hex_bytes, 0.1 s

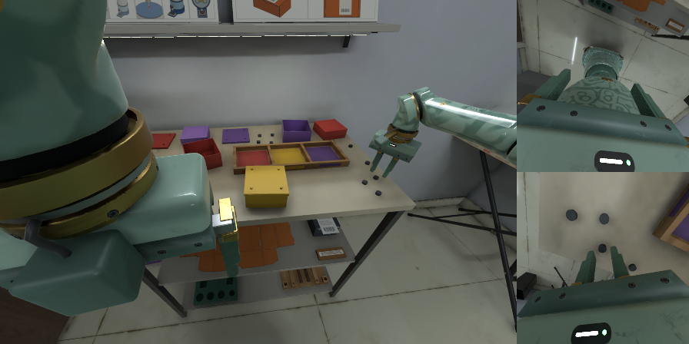R 394 381 457, 0 100 0, -67 0 74, 28. L -86 188 69, 0 100 0, 98 0 22, 110. Base. Head -13 40. Camera 416, 0 65 76, 100 0 0

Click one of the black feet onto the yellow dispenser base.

800800847800800800BF9800800800800800800000800800800800800
